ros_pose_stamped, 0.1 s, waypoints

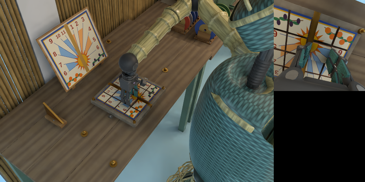R 551 67 57, 0 0 -100, -18 98 0, 56. Base. Camera -109 682 1095, 47 -48 -74, -71 -71 0
pose: {position: {x: 0.5511, y: 0.0670, z: 0.0570}, orientation: {x: 0.092, y: -0.996, z: 0.001, w: 0.001}}
gripper: {position: 0.0558}
base: {forward: 0.0000, left: 0.0000, turn_left: 0.000}

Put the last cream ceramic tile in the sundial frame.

pose: {position: {x: 0.5507, y: 0.0671, z: 0.0490}, orientation: {x: 0.092, y: -0.996, z: 0.001, w: 0.001}}
gripper: {position: 0.0532}
base: {forward: 0.0000, left: 0.0000, turn_left: 0.001}
